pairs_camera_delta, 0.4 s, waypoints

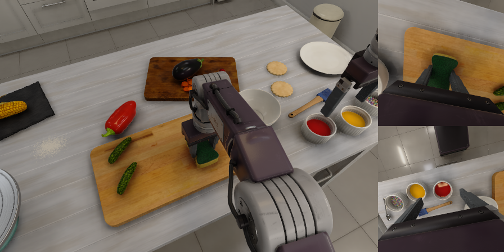R 409 -59 627, 2 58 82, -91 34 -22, 110. L 39 66 689, -2 52 85, -91 34 -23, 49. Camera 643, -2 -58 -82

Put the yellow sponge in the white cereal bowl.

R: position x=+0 y=+0 z=+0 | L: position x=+17 y=-29 z=-22 rotation rx=+1.0 ry=+0.8 rz=+1.3 grip=-1
